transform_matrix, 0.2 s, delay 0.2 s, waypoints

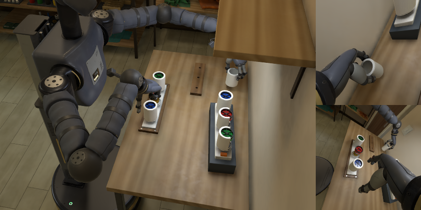R 347 -84 203, -1 0 -100, 34 94 0, 90, tips 15 -6 124, 24 99 126, 6 100 125, -10 40 66, -21 39 59. L 686 299 87, 2 -1 -100, -81 59 -2, 51, tips 15 -13 125, 24 -79 125, 6 -78 125, -10 -40 60, -21 -40 55. Base. Camera 572 -934 1075, -14 69 -71, 98 21 0
right matrix: -0.941 0.339 -0.005 0.347 0.339 0.941 0.003 -0.084 0.006 0.001 -1.000 0.203; gripper: 0.090; thumb: 0.015 -0.006 0.124; index: 0.024 0.099 0.126; middle: 0.006 0.100 0.125; ring: -0.010 0.040 0.066; little: -0.021 0.039 0.059
left matrix: -0.591 -0.807 0.018 0.686 -0.807 0.591 -0.006 0.299 -0.006 -0.018 -1.000 0.087; gripper: 0.051; thumb: 0.015 -0.013 0.125; index: 0.024 -0.079 0.125; middle: 0.006 -0.078 0.125; ring: -0.010 -0.040 0.060; little: -0.021 -0.040 0.055
base: 0.000 0.000 0.000

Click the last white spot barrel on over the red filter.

right matrix: -0.941 0.339 -0.008 0.347 0.339 0.941 -0.001 -0.084 0.007 -0.004 -1.000 0.203; little: -0.021 0.040 0.058
left matrix: -0.879 -0.477 0.012 0.569 -0.477 0.879 -0.016 0.223 -0.003 -0.019 -1.000 0.127; gripper: 0.037; thumb: 0.018 -0.046 0.117; index: 0.022 -0.062 0.123; middle: 0.006 -0.062 0.121; ring: -0.010 -0.041 0.057; little: -0.022 -0.042 0.051
